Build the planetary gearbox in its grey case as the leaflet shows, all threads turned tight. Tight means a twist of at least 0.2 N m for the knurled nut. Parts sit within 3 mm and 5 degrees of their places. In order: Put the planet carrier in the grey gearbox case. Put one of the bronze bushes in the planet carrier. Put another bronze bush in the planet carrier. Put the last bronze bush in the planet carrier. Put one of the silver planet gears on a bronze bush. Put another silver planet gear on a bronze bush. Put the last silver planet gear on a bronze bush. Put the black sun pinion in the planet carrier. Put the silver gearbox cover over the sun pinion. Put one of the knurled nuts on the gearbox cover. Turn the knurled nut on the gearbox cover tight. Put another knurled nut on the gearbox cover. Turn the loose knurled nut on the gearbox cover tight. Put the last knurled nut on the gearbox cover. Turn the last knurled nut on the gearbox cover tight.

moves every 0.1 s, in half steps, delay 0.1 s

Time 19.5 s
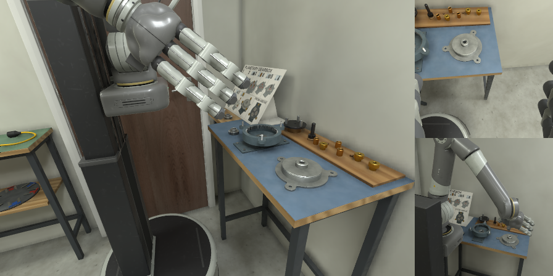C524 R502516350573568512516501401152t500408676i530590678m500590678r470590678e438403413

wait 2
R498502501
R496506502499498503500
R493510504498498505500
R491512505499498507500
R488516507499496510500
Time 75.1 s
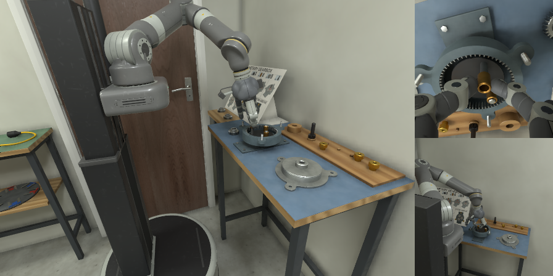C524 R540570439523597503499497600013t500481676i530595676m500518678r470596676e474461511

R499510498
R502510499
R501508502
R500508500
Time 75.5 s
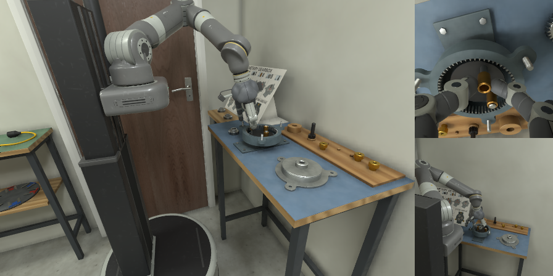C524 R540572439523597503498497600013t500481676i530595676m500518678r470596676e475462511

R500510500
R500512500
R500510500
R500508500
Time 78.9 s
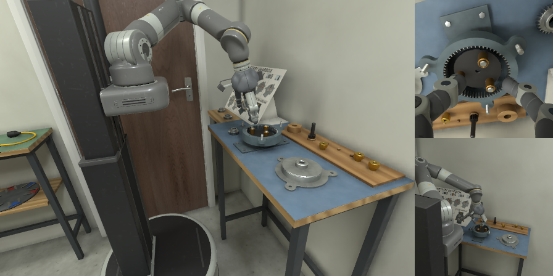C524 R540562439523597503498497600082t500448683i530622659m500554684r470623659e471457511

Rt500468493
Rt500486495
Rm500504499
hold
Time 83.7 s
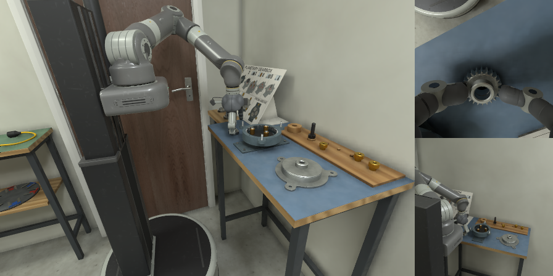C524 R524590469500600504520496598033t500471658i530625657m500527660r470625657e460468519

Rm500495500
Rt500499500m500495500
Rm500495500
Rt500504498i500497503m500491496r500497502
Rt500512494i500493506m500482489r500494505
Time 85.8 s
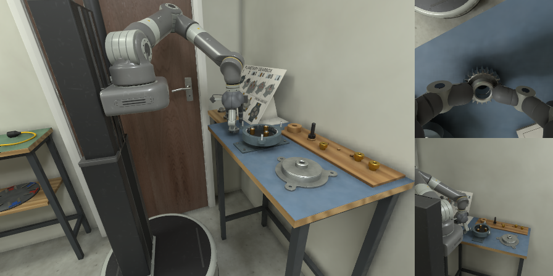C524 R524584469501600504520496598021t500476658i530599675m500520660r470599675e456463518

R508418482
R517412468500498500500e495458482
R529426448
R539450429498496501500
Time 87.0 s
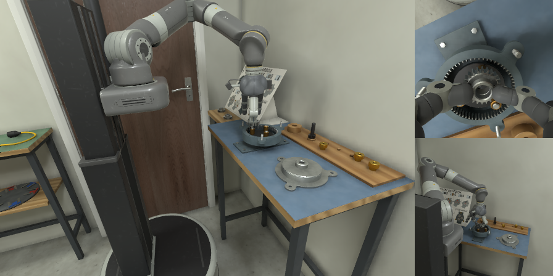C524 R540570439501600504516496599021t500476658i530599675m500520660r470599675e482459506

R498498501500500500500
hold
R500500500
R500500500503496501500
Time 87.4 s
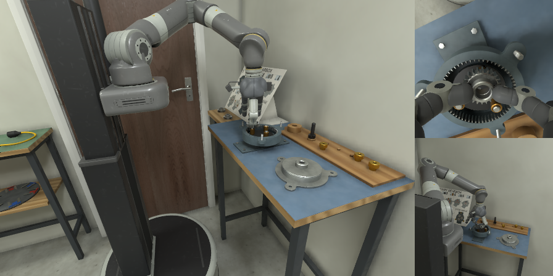C524 R540570439501600504516496599021t500476658i530599675m500520660r470599675e482459506

R497502499505494502500
R496502497508494502500
R498502496508496502500
R499504498
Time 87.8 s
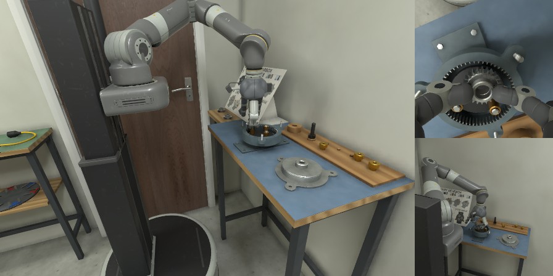C524 R540570439499600508512492599021t500476658i530599675m500520660r470599675e486458503

R498508501
R498510501
R499508498
R501508497
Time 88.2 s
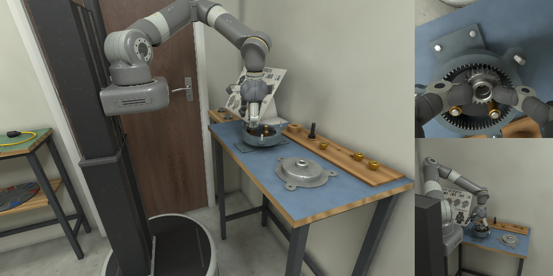C524 R539573439499600509512491599021t500476658i530599675m500520660r470599675e487459502

R500508500
R500510500
R500510500
R500508500
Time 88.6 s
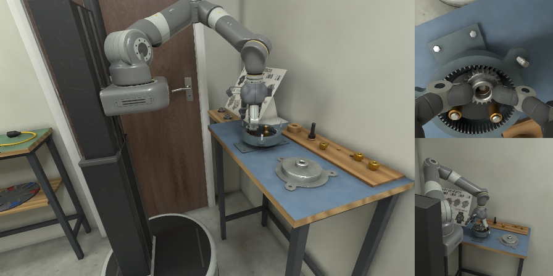C524 R540575439499600509512491599021t500476658i530599675m500520660r470599675e488460502

R499508498e502512504
R500508500
R500508500
R500508500
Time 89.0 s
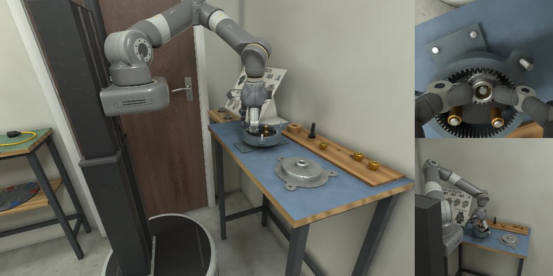C524 R540577439499600509512491599021t500476658i530599675m500520660r470599675e488462503

R500508500
R500504500
hold
hold
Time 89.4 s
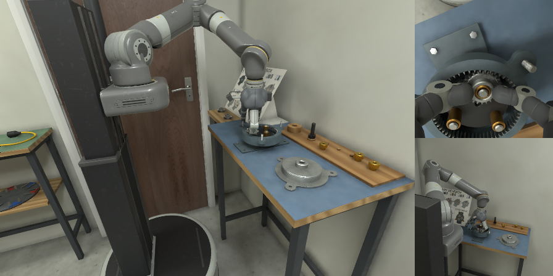C524 R540578439499600509512491599021t500476658i530599675m500520660r470599675e489463503

R498502501500498500500t500509495m500486493
Rt500500501m500499500
Rt500498500m500501500
R500502500t500497500m500503500
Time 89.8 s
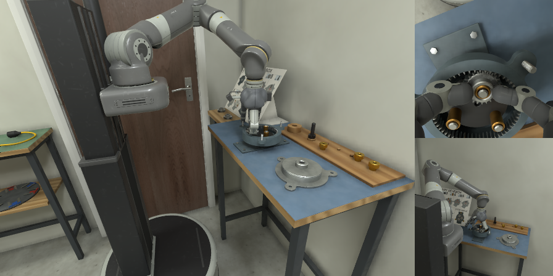C524 R540578439499600509511491599022t500475658i530599675m500521660r470599675e489463503

Rt500496499m500504500
Rt500494500i500507496m500507500r500507496
Ri500514491m500506500r500515491
Rt500498500i500514491m500503500r500519487
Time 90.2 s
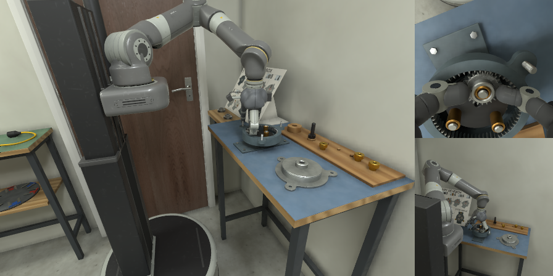C524 R540579439499600509511491599034t500470658i530605671m500527660r470606671e489463503

Ri500514490r500516488
Rt500501500i500513490r500510492
R500490500r500507494
R499474498i500506495
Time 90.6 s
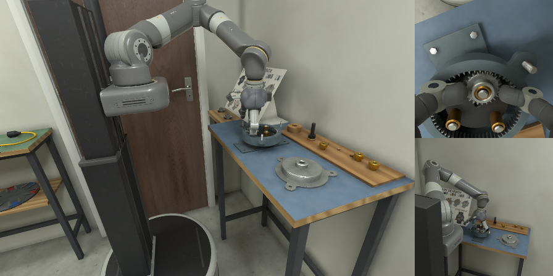C524 R540578439499600509511491599034t500470658i530622660m500528660r470622659e489462503

R498462508500498500500
R494458526500494500500
R489468551500486500500e447482524
R484486579499476498500e432494537
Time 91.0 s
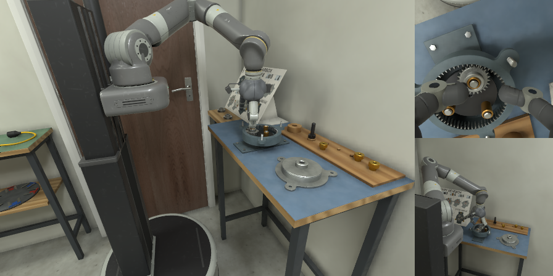C524 R538570445499600509505491599034t500470658i530625657m500528660r470624657e481457505

R480498597497470499500e421496539
R479500603497470499500e420498532
R479500603499470498500e421496527
R479500603499470498500e426498522
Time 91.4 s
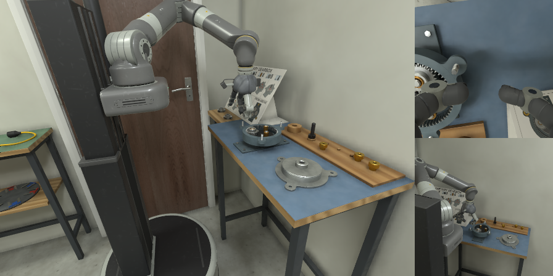C524 R534569468498600507482493598034t500470658i530625657m500528660r470624657e463456513

R479500603500470500500e431502519
R479500603500470500500e435502515
R479500603500470500500e440502512
R479500603499470498500e444504510
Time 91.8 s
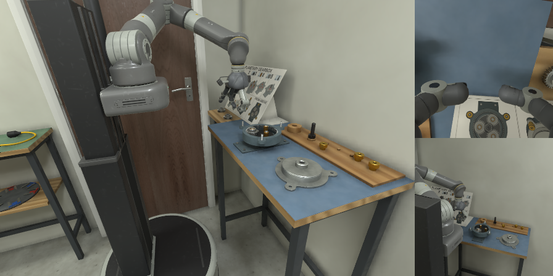C524 R529569491497600505460494591034t500470658i530625657m500528660r470624657e448457517

R479500603499470498500e449506507
R479500603500470500500e455508506
R479510596500468500500e465516508
R482524587499468498500e476524511
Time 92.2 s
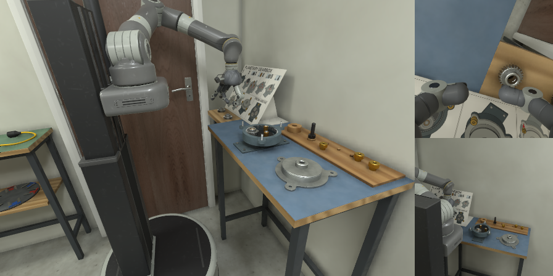C524 R525570514497600503439496579034t500470658i530625657m500528660r470624657e438460519

R486540571501478497500e486530512
R491558546502490499500e499538514
R495562523e508538514
R499552507e510532510
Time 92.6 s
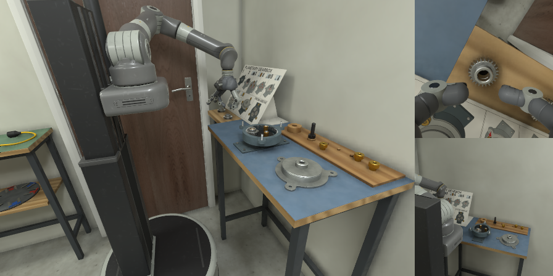C524 R523582525497600502431497572034t500470658i530625657m500528660r470624657e436468522

R500534500
R502514499
hold
R499500498
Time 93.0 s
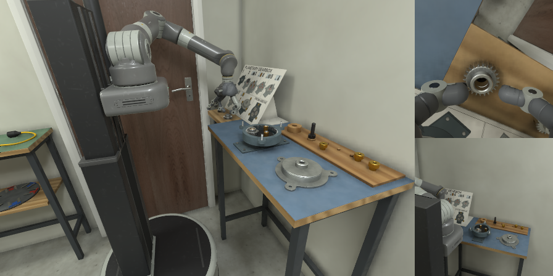C524 R523586525498600503431496572034t500470658i530625657m500528660r470624657e437471523

hold
hold
R499506498
R499514498
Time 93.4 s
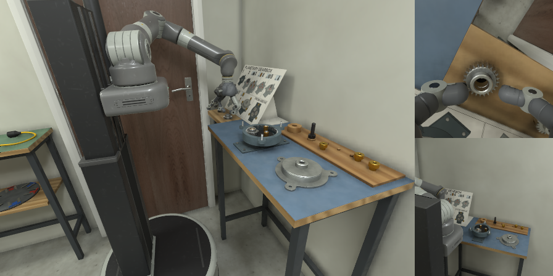C524 R522587525498600503431496572034t500470658i530625657m500528660r470624657e437471523

R499516498500502500500
R499514498
R499510498
R500506500
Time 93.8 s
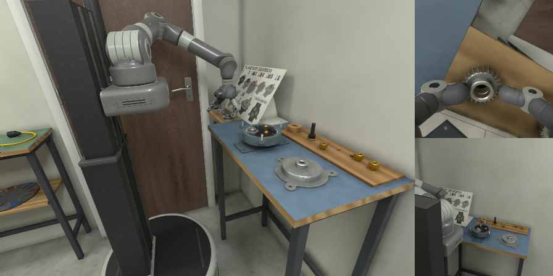C524 R522590525498600503431496573034t500470658i530625657m500528660r470624657e438472524

R500502500
hold
Rt500504501m500495500
hold
Rt500504500m500495499
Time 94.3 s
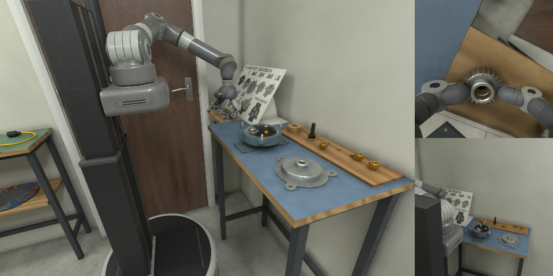C524 R522590525498600503431497573029t500472658i530625657m500524660r470624657e438473524

Rt500504500m500495500
Rt500498500m500495500
Rt500501499m500496498
Rt500508496i500497503m500486492r500495505
Rt500515492i500493506m500478486r500493506
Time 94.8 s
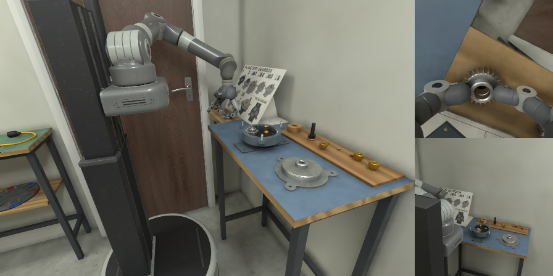C524 R522590525498600503431497573024t500473658i530625657m500520660r470624657e438473524

Rt500516492i500491508m500476486r500493506
Rt500517492i500492506m500475486r500492506
Rt500518492i500492506m500474486r500492506
Ri500494504m500474485r500492506
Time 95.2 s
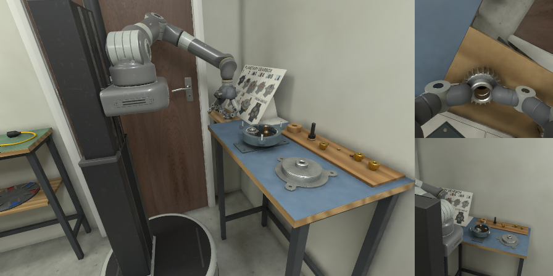C524 R522590525498600503431496573021t500475657i530613667m500520659r470615665e438473524

R500500500t500517491i500498501r500492505
R500500500r500493504
hold
R500498500i500504497r500494503
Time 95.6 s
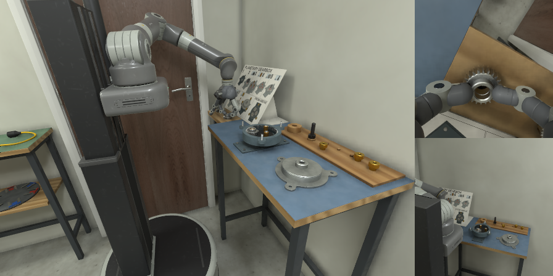C524 R522590525498600503431496573021t500475658i530603673m500520660r470604672e438472524

Rr500494503
Ri500505497r500494503
R499488498r500495502
R499472498r500496502
R501454497
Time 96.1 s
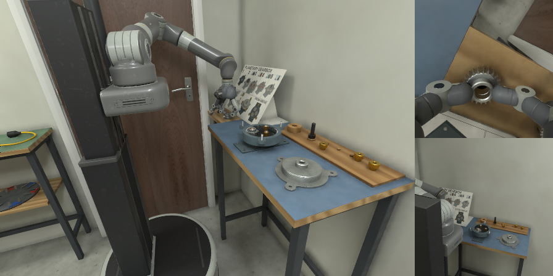C524 R522588525498600503431496573021t500475658i530606671m500520660r470597675e437470523

R505438493e490468490
R510428481
R516426459
R526436438500504500500
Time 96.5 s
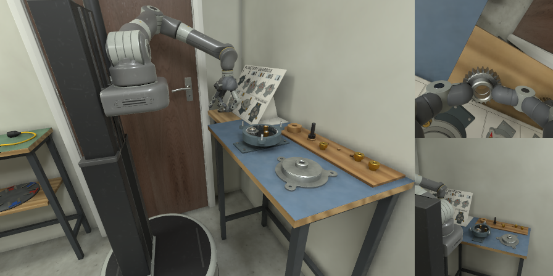C524 R524574522498600503431496573021t500475658i530608670m500519660r470596676e436461520

R534456420500510500500e531478490
R537476409498514501500
R538492406498512501500
R540498406500510500500
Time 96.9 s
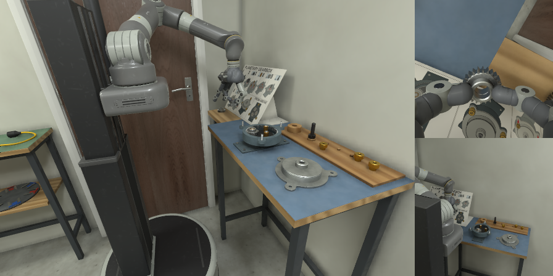C524 R531566504498600503437496578021t500475658i530608670m500519660r470595676e445457518

R540498403500510500500e561504494
R539498404500512500500e562510493
R537500405498510501500
R540498406497510499500
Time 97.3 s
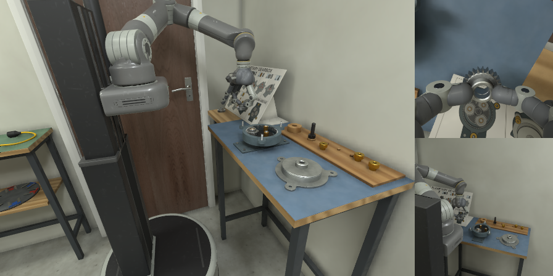C524 R539566482497600504444496583021t500475658i530608670m500519660r470595676e460458515

R541498405499510498500
R539498404499510498500e573510476
R538498406500510500500e572514474
R535498415500510500500
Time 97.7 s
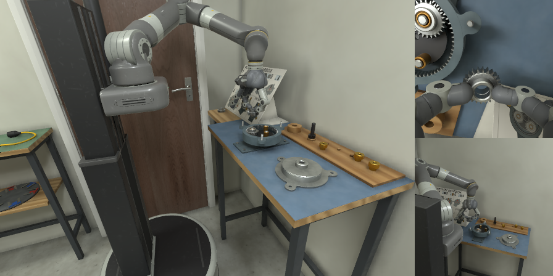C524 R548566460498600503450496587021t500475658i530608670m500519660r470595676e477460509

R533500423499508498500
R524506439499506498500
R514518463
R507518483497502499500
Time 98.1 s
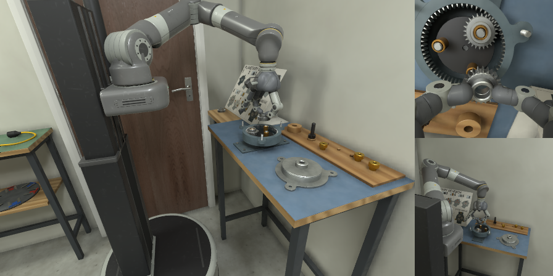C524 R554567445498600504455496589021t500475658i530608670m500519660r470595676e488462503

R502508495
hold
hold
R500498500
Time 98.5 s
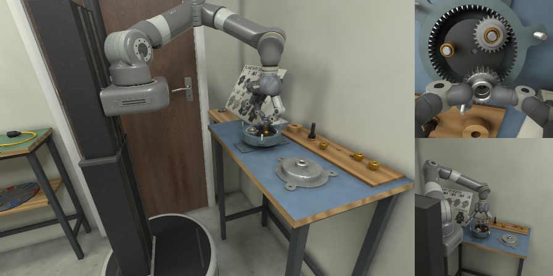C524 R555569444499600503455497589021t500475658i530608670m500519660r470595676e488463503

R500500500
R500502500503502501500
R500504500
R499504498503502501500
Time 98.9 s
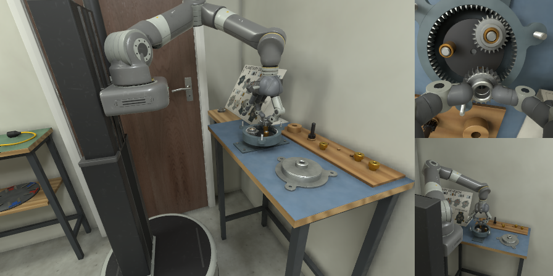C524 R555570444498600504456495590021t500475658i530608670m500519660r470595676e489463503

R498506501503502501500
R500508500
R502508499
R500508500
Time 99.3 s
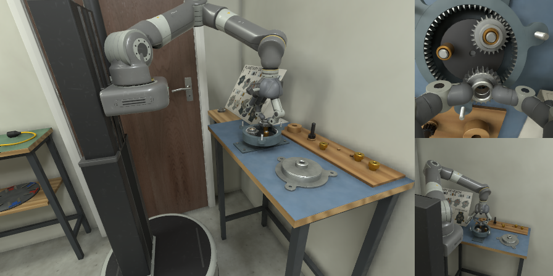C524 R555572444498600505457494590021t500475658i530608670m500519660r470595676e490463502

R498508501
R499508498
R499510498
R500510500e504514503
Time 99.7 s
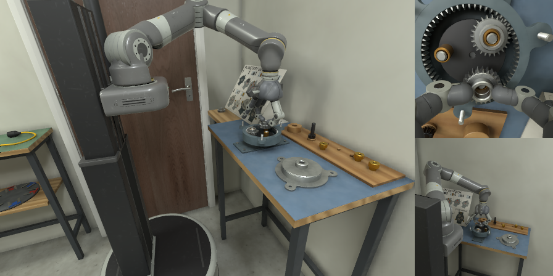C524 R554575444498600505457494590021t500475658i530608670m500519660r470595676e491465502

R500508500
R500508500
R500508500
R500508500
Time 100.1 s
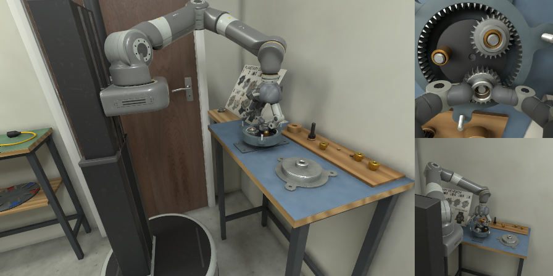C524 R555577444498600505457494590021t500475658i530608670m500519660r470595676e492467503

R500508500
R500510500
R500506500
R500502500
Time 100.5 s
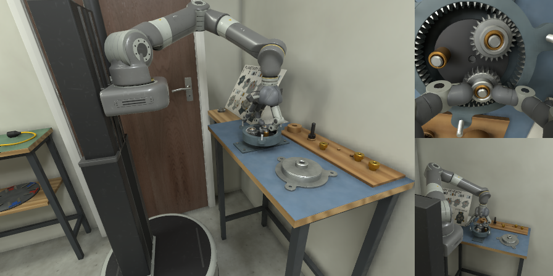C524 R555579444498600505457494590021t500475658i530608670m500519660r470595676e492468503

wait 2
Rt500509495m500486493
Rt500501500m500499500
Rt500498500m500501500
Rt500497500m500503500
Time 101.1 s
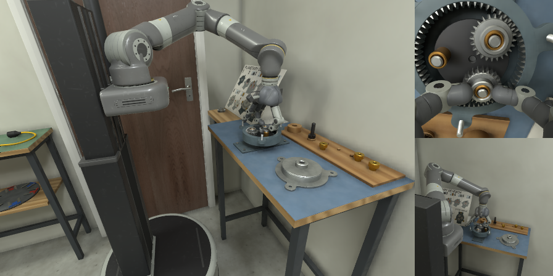C524 R555579444498600505457494590023t500474658i530608670m500520660r470595676e492468503

Rt500496500m500504500
R500502500t500494500i500505497m500507500r500508496
Rt500496500i500511492r500517491
Rt500497500r500520487
